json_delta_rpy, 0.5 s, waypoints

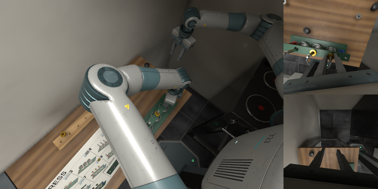R 579 -385 178, 0 0 -100, -100 7 0, 50. L 416 -126 131, 0 0 -100, 42 -91 0, 28. Base. Camera 333 211 876, 26 -33 -91, -70 -72 6

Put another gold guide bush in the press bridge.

{"right": {"position": {"x": 0.1, "y": 0.6, "z": 0.4}}, "left": {"position": {"x": 0.1, "y": 0.5, "z": -6.0}, "rotation": {"roll": -0.2, "pitch": -0.2, "yaw": 0.0}, "grip": 0.00}, "base": {"forward": 0.0, "left": 0.4, "turn_left": 0.0}}
